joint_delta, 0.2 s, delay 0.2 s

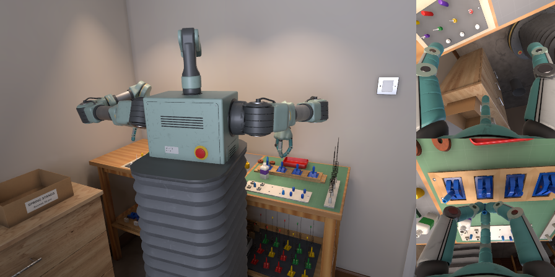R joints 84 31 -96 71 -121 96 -39, 599 -228 911, -1 0 -100, -65 -76 0, 5, tips 0 -11 146, 8 4 146, -10 6 146. L joints 65 79 -53 116 -136 130 -102, 374 440 1038, 0 0 -100, 0 -100 0, 142, tips 0 82 147, 71 -41 147, -71 -41 147. Torso joints 409. Base. Camera -825 -401 1446, 88 37 -30, 37 -93 -5

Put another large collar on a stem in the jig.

R485484501465499482491495t500508496i491495495m511493494 L500500500500501500500500 B500500500
